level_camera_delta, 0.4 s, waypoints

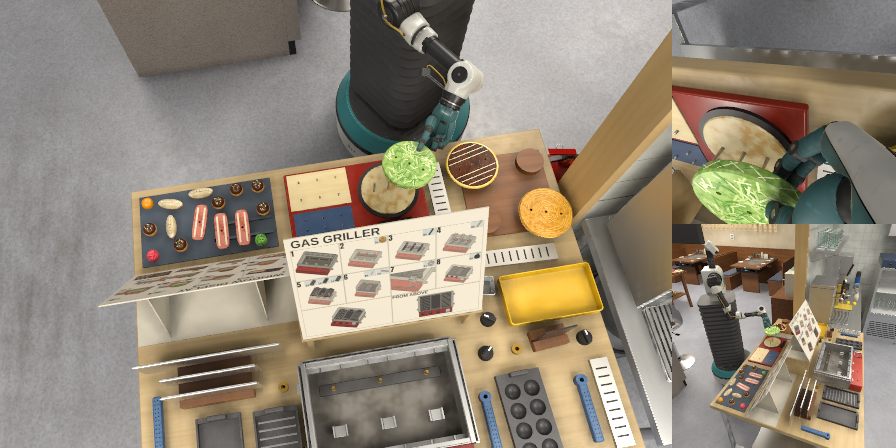R 193 1435 785, -51 -2 -86, -2 100 -2, 9, tips 15 34 123, 24 58 124, 6 58 124, -10 43 56, -22 42 51. Base. Camera 1538, -2 93 37, 100 2 0

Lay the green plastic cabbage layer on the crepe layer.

R443504484510451501491t502523491i498492497m499492497r500500500l501500500 B500500500
